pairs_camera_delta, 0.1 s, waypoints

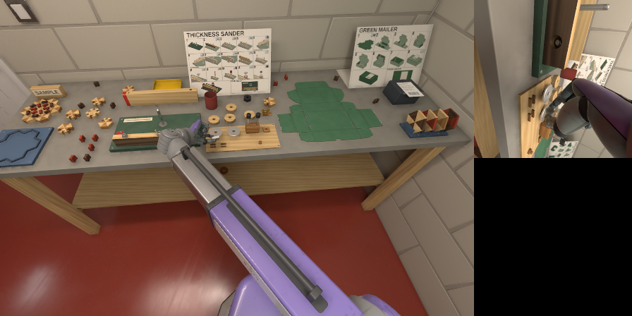R -101 -80 894, 79 18 58, -33 -67 66, 0, tips 16 37 121, 16 64 122, 7 33 70, -8 29 64, -17 31 56. Base. Camera 729, 0 -60 -80

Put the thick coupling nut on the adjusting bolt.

position x=-66 y=+5 z=-18 rotation rx=-11.5 ry=-10.3 rz=-35.0 grip=+1 thumb thumb_x=+2 thumb_y=+15 thumb_z=-6 index index_x=+2 index_y=-15 index_z=-4 middle middle_x=+0 middle_y=+0 middle_z=+0 ring ring_x=+0 ring_y=+0 ring_z=-2 little little_x=+1 little_y=-1 little_z=+2 | base forward=+0 left=+0 turn_left=+0.0
